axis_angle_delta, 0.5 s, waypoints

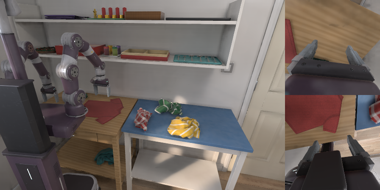R 310 -271 1036, 1 0 -100, -17 -99 0, 94. L 380 217 917, 0 0 -100, 0 100 0, 94. Base. Camera -748 -674 1537, 90 8 -42, 10 -100 1

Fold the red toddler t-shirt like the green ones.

right position: -0.8 0.3 -0.6; rotation: 0.00 0.01 1.00 9.3; gripper: 8.5
left position: -0.3 -5.5 -0.1; rotation: 0.01 0.01 -1.00 20.2; gripper: 8.4
